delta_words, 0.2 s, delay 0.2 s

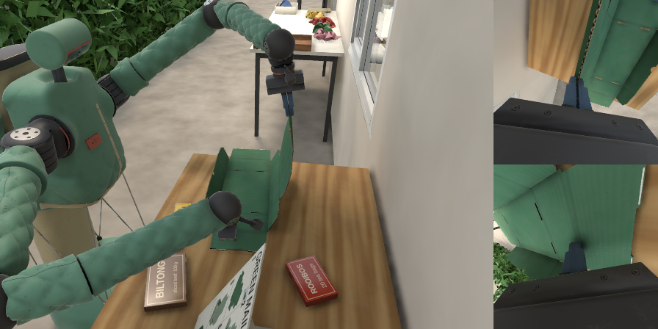R -46 736 819, 5 81 58, -6 58 -81, 0. L 133 462 1046, 20 98 -1, -98 20 8, 2. Base. Camera 753, 0 53 85, 100 0 0

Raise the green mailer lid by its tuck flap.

R down 5 tipnear 1 L right 59 down 26 near 3 tipleft 6 open 23 B500500500
